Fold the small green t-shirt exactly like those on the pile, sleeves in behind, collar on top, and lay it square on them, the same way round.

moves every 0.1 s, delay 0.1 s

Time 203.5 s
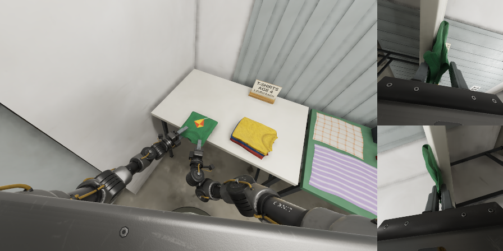C553 R514681360514513598492599488007e547629278 L496679378572504569502400503041e426634283 E506554

R501500500
L501500500
hold
L500501500500500500495
L500503500499500500500
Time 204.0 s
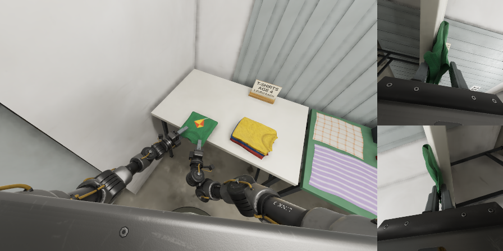C553 R514681360514513598493599488007e547629278 L496679378572504569502400503041e426634283 E506554

L500504500498500501500
L500504500498500501495
L500503500498500501500
L500503500498500501495
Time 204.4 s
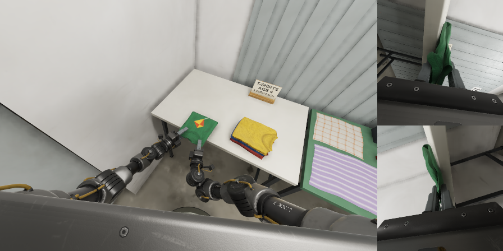C553 R514681360514513598493599488007e547629278 L496680378572506569503400506033e426634283 E506554

L500503500498500502500
L500502500498500502495
R500499500500500500511
R500497500 L500500499499500500495
